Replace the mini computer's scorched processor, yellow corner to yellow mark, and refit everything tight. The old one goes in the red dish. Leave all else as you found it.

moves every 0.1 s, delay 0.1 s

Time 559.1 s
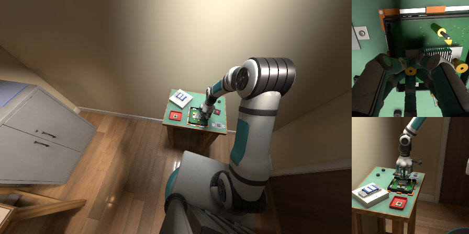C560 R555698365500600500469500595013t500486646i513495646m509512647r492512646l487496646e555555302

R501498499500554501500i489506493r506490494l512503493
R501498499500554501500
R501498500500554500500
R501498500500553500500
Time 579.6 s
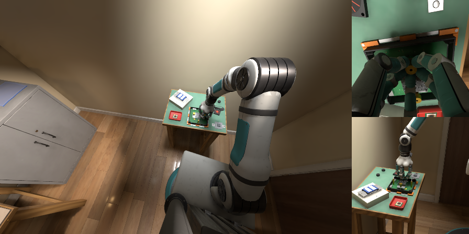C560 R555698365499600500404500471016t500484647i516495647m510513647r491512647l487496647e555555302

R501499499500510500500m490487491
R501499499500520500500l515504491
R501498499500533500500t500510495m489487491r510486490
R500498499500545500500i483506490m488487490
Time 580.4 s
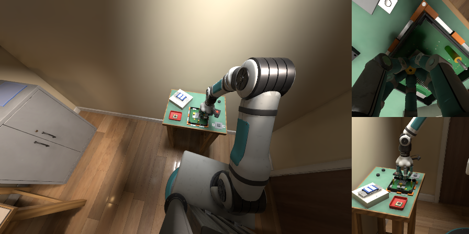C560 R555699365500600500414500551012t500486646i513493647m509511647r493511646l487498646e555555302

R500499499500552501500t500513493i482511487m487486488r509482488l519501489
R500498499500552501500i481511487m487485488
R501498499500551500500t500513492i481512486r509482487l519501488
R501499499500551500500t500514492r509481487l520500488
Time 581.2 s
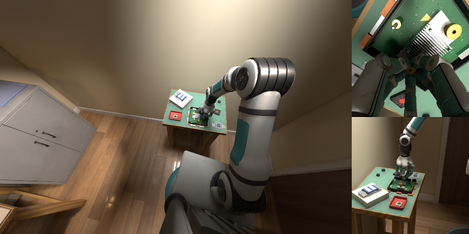C560 R555699365500600500545500589012t500486646i513494647m508511646r493511646l487497646e554555302

R500498499500521500500
R501498499500519500500
R501498499501519500500m487485487r509480486l521499487
R501498499501519500500
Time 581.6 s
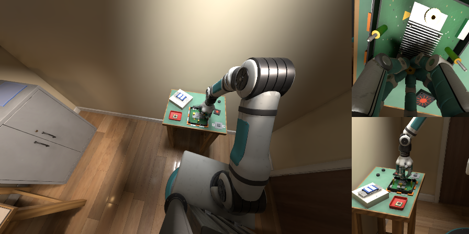C560 R555699365500600500571500571012t500486646i513494647m508511646r493511646l487497646e554555302

R501498499500519501500
R501498500500519501500
R501498500500519500500t499514492i480515485m487485488r508479486l519504488
R500498499500519500500t499514492l517509489
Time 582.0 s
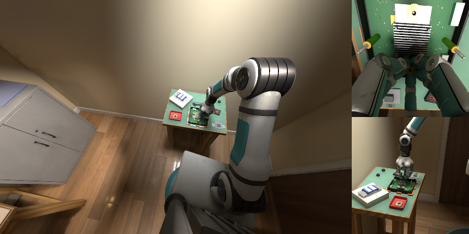C560 R555699365499600500587501549012t500486646i513494647m508511646r493511646l489492646e555555302

R500498499500519500500
R501498499500519500500
R501498499500520500500t499514492i481515485r507477485l518508488
R501499499500520500500
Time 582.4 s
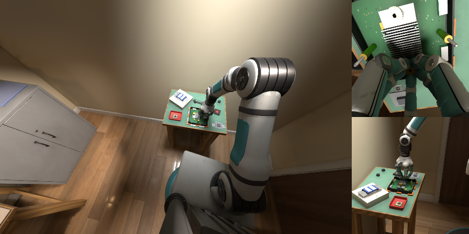C560 R555699365500600500598500520012t500486646i512494646m508511646r493512647l488493646e555555302

R501499499500519500500
R501498499500518500500
R501498499500512500500t499514492i481514485r505476485l518506489
R501499499500505500500t499514492i481510486m485487488l519505489
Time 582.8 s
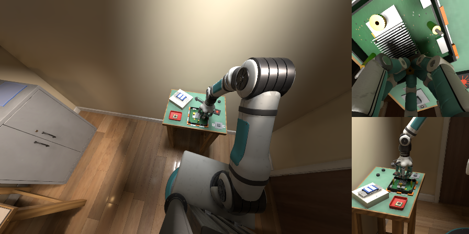C560 R555699365500600500600500492012t500486646i513498646m509509646r493512647l486495646e555555302

hold
Rt499515491i482503489m486488489r506476485l520505488
Rt499512493i485502491m489490491r509483488l517505490
Rt500505498i494501497m495496497r504494496l507502497
Rt500499500i501500500m500501500r501501500l499500500
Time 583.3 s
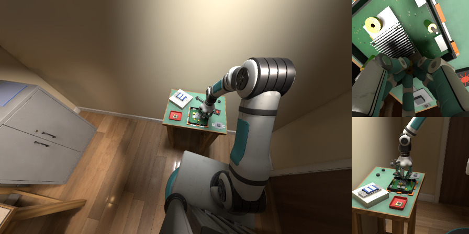C560 R555699365500600500599500488012t500485646i513502645m508509646r488508646l485495647e555555302

Rm500501500r500501500
R500499499m500501500
R500498499t500499499i500500499m500501499r500500499l500500499
R500497499t500497499i502500499m501501499r499502499l498499499
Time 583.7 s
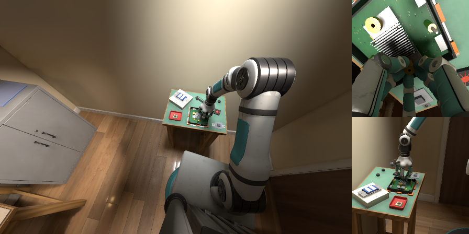C560 R555698365500600500599500488016t500484647i515501646m509511647r488511647l484495647e555555302

R501497499t500496499i503499499m502502499r498503499l496498499
Rr497503500
Rt500499500i502498500m502502500r498503500l498499500
Rt500500501i502496501r500502501
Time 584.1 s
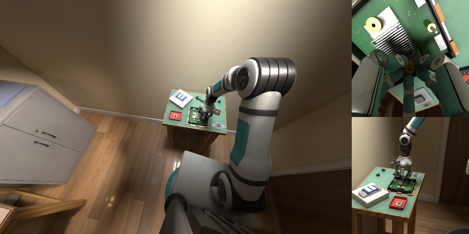C560 R555698365500600500599500488021t500481646i517500645m510513646r487513646l481494646e555555302

R500498499i501496501m501502501r502502500
R500493499i501496501
R500487499
R496485499501493500500i501498501l501501500
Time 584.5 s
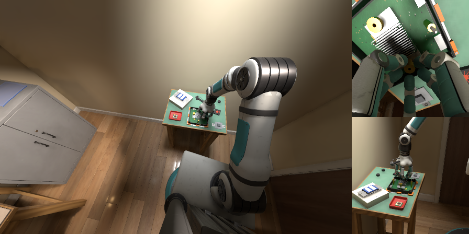C560 R555697365500600500599500488024t500480647i518496646m512515646r487516647l480493646e555554301

R491486500500483500500
R485487501500471500500
R480489503500460500500
R477490503500454500500
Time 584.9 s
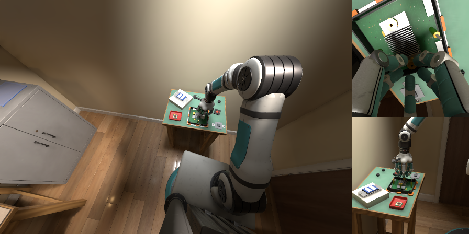C560 R551691366500600500599500512024t500480647i519494647m512516647r488516646l481494646e553552298

R476490504500453500500
R477492504501455500500
R479494503500459500500
R483498501500470500500
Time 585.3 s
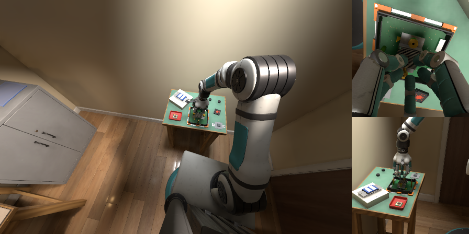C560 R543688368500600500576500565024t500480647i519494647m512516647r488516646l481494646e548551297

R488501501500482500500
R494502501500492500500
R498500500
hold
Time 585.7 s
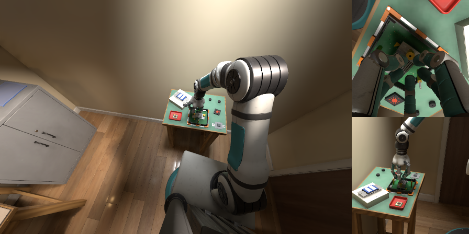C560 R536688369500600500545500589024t500480647i519494647m512516647r488516646l481494646e546552298

R501499498
hold
hold
R500506499
R500513498500499501500
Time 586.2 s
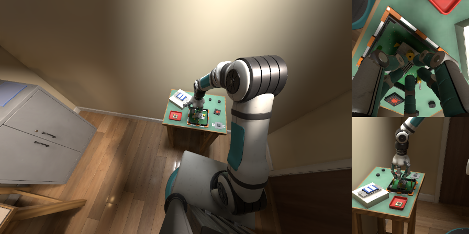C560 R536688369500600500545500589024t500480647i519494647m512516647r488516646l481494646e546552298

R500518498
R500519498
R500517498
R500511498
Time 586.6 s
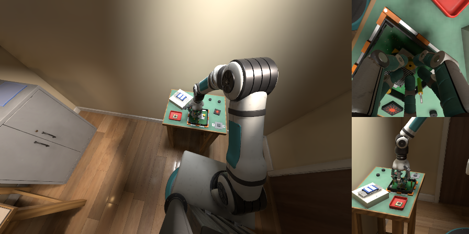C560 R535696368500600500544500590024t500480647i519494647m512516647r488516646l481494646e545555302

R500505499
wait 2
Rt500502500i498500500m499499500r501499500l501500500
Rt500505500i495501500m497496500r503497500l504501500
hold
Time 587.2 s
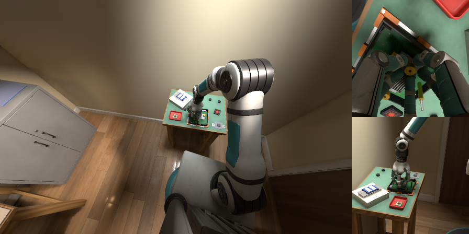C560 R535698368500600500544500590024t500480647i519494647m512516647r488516646l481494646e545557304

Rt500505500i495502500m497496500r503496500l504501500
Rt500505500i494502500m496496500r503496500l504501500
Rt500503500m499500500r501500500l499500500
Rt500502499i498501499m498498499r502498499l502501499
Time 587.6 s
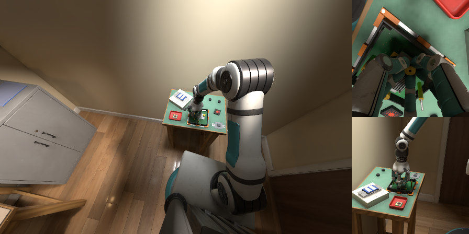C560 R535698368500600500544500590015t500485647i514495647m509512648r490513647l484495647e545557304

Rt500507496i491503494m493491494r507491494l510503495
Rt500512493i484505489m489485489r511485489l517505490
Ri485505490
Ri486505491m490487490r510486490l514505491
Rt500510494l514506492
hold
Rm489488491l513507492
hold
R501499499501501500500
R501499499501507500500
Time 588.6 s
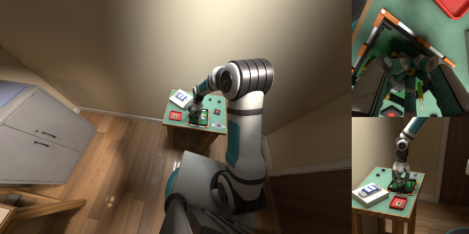C560 R535699368500600500544500590013t500487646i512496646m509511647r491512647l486495646e545557304

R501498499500514500500t500511494i486505491m489488490l515506491
R501498499500518500500t500512493i485506490m488487489r511485489l516506490
R501499499500518500500m487488489r510484489
R501498499500518500500i484508490m485487489r509483489l517505490
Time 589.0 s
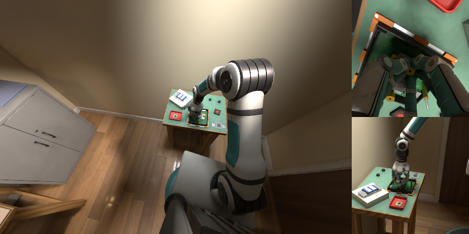C560 R535698368500600500556500583013t500487646i512495646m510510647r492513647l486496646e545557303

R501498499500519500500t500514492i483509488m483486487r509480487l518504489
R501499499500519500500t500515491i482511487m482485486r509479486l520503488
R501499499500518500500i482512487r508478486l520502488
R501498498500518500500i483513487m482486486r507478486l521501488
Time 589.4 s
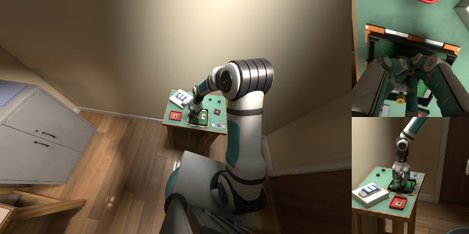C560 R535699368500600500576500565012t500487646i511493646m510510647r494514646l486498646e545557304

R501498498500519500500i484514487r506477486l521500487
R501498498500519500500m481489487r505477486l522498487
R501498498500518500500i484514487r504476486l522497487
R501498499500518500500i485515487m480491487l523495487
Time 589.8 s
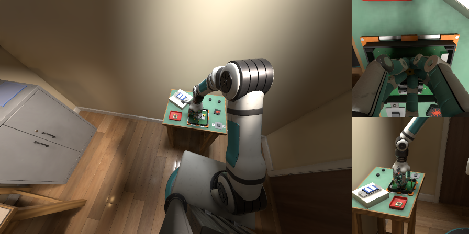C560 R535699368500600500591500542012t500487646i510494646m511507646r495514646l485499646e545557303

R501498499500519500500i485516487m479491487l523494487
R501498499501519500500m478492487r505477486l523493487
R501498499501517500500
R500498498500511500500
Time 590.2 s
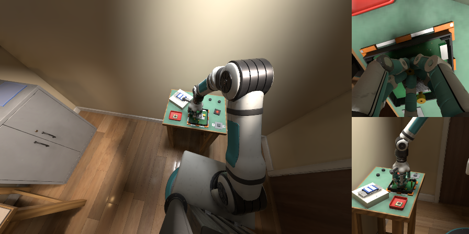C560 R535699368500600500599500513011t500487646i511495646m510508646r491512646l485498646e545557303

Ri485514488m479492487l522502487
Rt500513492i487511491m481490488r509476485l513515490
Rt500513492i490503494m485491490
R500499498500500500500i487498492m495489494r512478485
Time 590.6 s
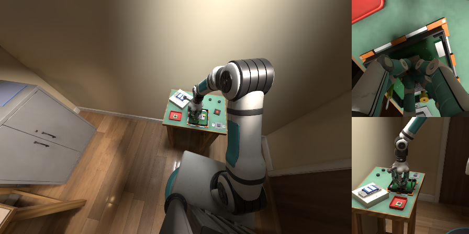C560 R535698369500600501600500504011t500489646i506504642m499511643r488513647l492487644e545557303

Rm497489494
Rt500509495i489498493m499485492r515485488l511514492
Rt500509495
Rt500507495i491499494m499488493r514486489l511511492
R500503496t500504497i495498496m501491495r512489491l508510494
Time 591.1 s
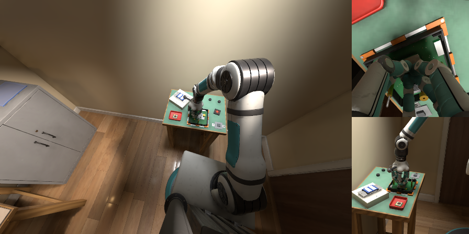C560 R535697370500600501600500503008t500491644i506502643m499510644r487511647l490488645e545557303

R500504494t500496500i504495501m506498499r506497496l500507498
Rt500490502i512493504m510505503r501504499l492504502
Rt500489502i512493504m509508503r499505500l491504502
R500502497t500488504m508507504r498505501l493502502
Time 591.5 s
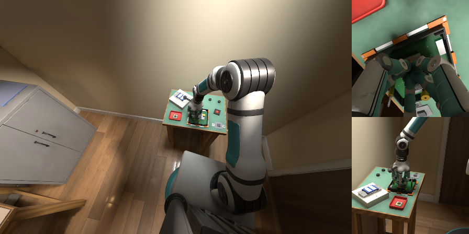C560 R535697369500600501600500503009t500489643i511499644m503510643r490513646l487490645e545557303

R500498498t500494502m508505503l496502501
R500489498t500499500m504501501r499501500
R501482498t500501500
R501478499m499499500r500499500
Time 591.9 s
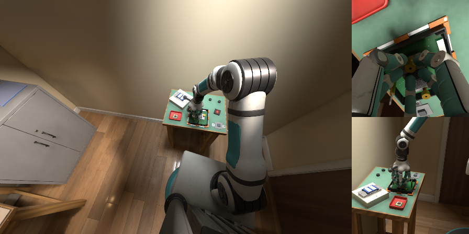C560 R535695368500600501600500503026t500479647i520494647m512517647r488517647l480494647e545556302

R501477499m500499500l501500500
R500483499i499500500
hold
hold
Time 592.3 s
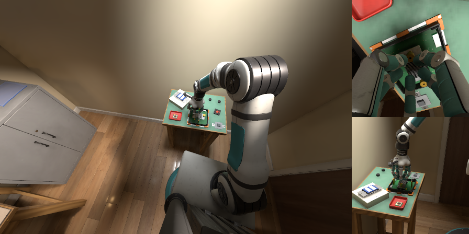C560 R535688368500600501600500503025t500480647i520494647m512516647r488516647l481494647e545551298

hold
hold
Rt500493502i510497504m504506502r496506502l490497503
Rt500473506i535489507m516522506r484522506l470491507
Rt500453505i568478498m529541505r471541505l437480501
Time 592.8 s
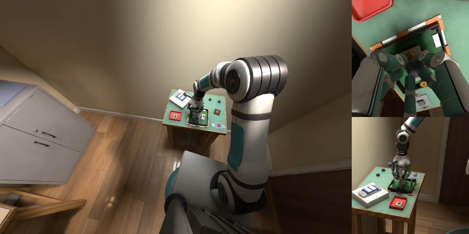C560 R535688368500600501600500504027t500478647i520494647m513517647r487517647l480493647e545551298

Rt500445499i579474483m532544500r469543500l424475486
Rt500458495i558481480m527538494r473538494
Rt500473494l466489483
Rt500487496i511496491
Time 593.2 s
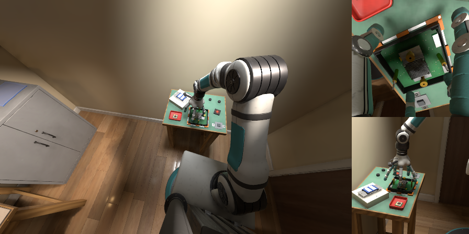C560 R535688368500600501600500504138t500421650i598468641m545561651r456561651l407470644e545551298

Ri509497492l488496491
Rt500503500m501501499r500501499
R502497499t500511500m498497499r502497500
R504495499t500513500m496494500r504494500
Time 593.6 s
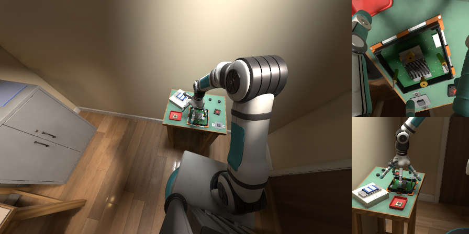C560 R535688368500600501600500504158t500410647i611464630m552572647r448572647l389464631e545551298

R508495500500499500500t500511500m494492500r506492500
R511497501t500508500m494492500r506491500
R515498502500497501500t500506500m494492500r506491500
R517500502500494501500m494492500r506491500
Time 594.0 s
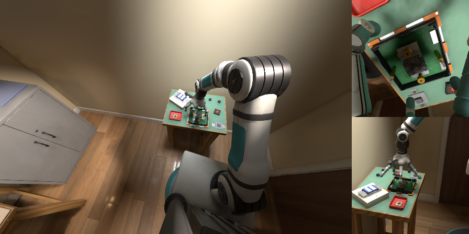C560 R538687369500600501600500504139t500424647i613463629m546564647r454563647l389464631e547551297

R520501502500492500500t500504500m494492500r506491500
R522502503500491499500t500505500m494492500r507491500
R523503503500491500500t500506500m494492500r507491500
R523503502500491500500t500507500m494491500r507491500
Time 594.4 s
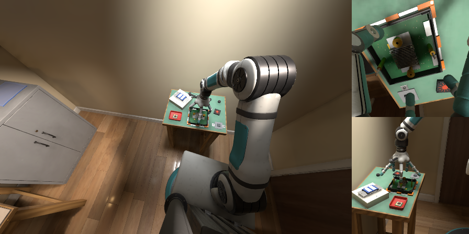C560 R546687370500600500599500515119t500430647i613463629m539554647r461553647l389464631e550552299

R523503502500490500500t500508500m494491500r507491500
R522503503500490500500t500508500m493491500r507491500
R522503503500491500500t500508500m493491500r507491500
R523503503500491500500t500508500m493491500r507490500
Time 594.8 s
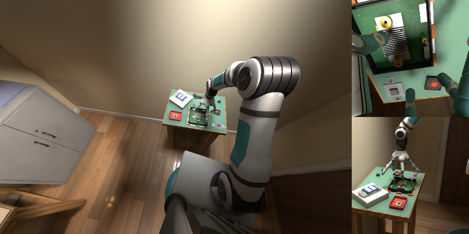C560 R555689372499600500596501529096t500440647i613463629m532544647r469542647l389464631e555553300

R523503503500490500500t500508500m493490500r507491500
R523503503500490500500t500509499m497495499r503495499
R523503503500490499500t500510499m496495499r503496499
R523503502500491499500t500511500m497496500r501498500
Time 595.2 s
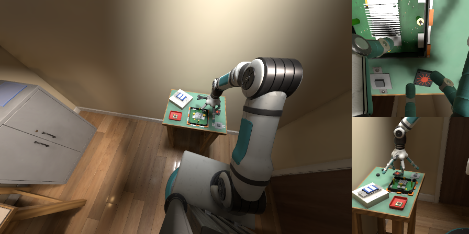C560 R565691374499600500590501543073t500449647i613463629m525534647r477532647l389464631e559555302

R522503502500491500500t500501500m499499500r501499500
R522503503500490500500t500506498i497501503m495493498r505493498l501500500
R522503503500490500500t500502500i500500501m499499500r500499500l499500498
R522503503500491500500t500504500
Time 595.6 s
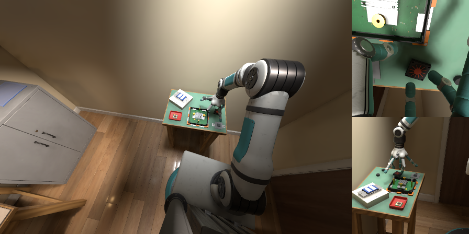C560 R574693375500600499583501555063t500457646i613463629m522531646r478530646l389464631e563558304

R521504502500492500500t500502501r498503501
R519504502501494500500t500504499m498497499r502498499l496499497
R516505501501496500500t500500501m501501500r500501500l496499496
R513505501500498500500t500501500i502499498m501501500
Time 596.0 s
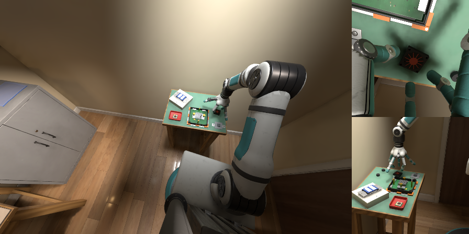C560 R583695377499600499576501565058t500462646i611464631m521529646r479529646l391465633e568561306

R508505501500499500500t500500501
R504504500
R502502499
hold
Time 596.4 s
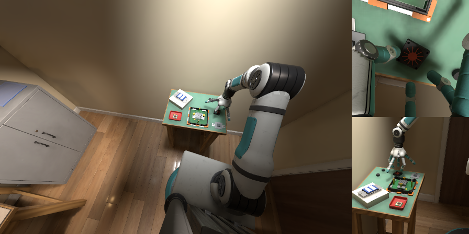C560 R586697377499600499575501566059t500462647i613463629m522530646r479530646l388464629e570563307

hold
R500505499500499500500
R500512499
R500518499501499499500
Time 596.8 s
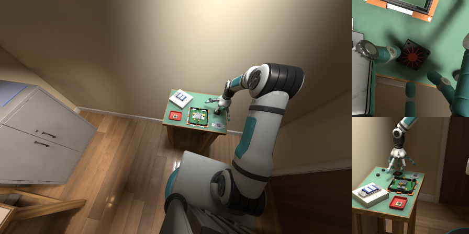C560 R587698378499600499575501567059t500462647i613463629m522530646r478530646l388464629e570563308

R500519499501499499500
R500515499
R500511499
hold
